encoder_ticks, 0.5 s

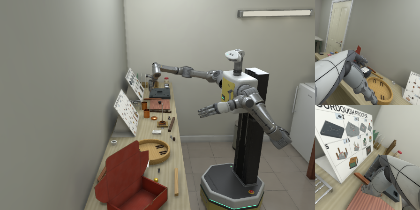R joints 50 74 -30 77 -137 101 -84, 652 -597 129, 18 1 -98, -2 -100 -2, 15, tips 15 28 134, 16 72 135, 7 47 80, -10 44 71. L joints -11 61 51 130 -113 63 -107, 479 433 309, 70 -51 -50, -69 -67 -28, 104, tips 9 10 133, 25 -112 135, 6 -113 135, -11 -113 131. Torso joints 679. Base. Camera 1037 1835 948, -17 -91 -37, -98 19 -2
2615,2885,1705,2926,484,3192,1096,15,15,28,134,16,72,135,7,47,80,-10,44,71,1925,2746,2626,3524,766,2764,828,104,9,10,133,25,-112,135,6,-113,135,-11,-113,131,679,0,0,2048

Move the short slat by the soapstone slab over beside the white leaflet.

2729,2789,1554,2588,451,3150,1036,17,14,28,134,16,73,135,7,46,80,-10,44,71,1927,2750,2630,3522,770,2767,830,104,9,10,133,25,-112,135,6,-113,135,-11,-113,131,675,0,0,2048
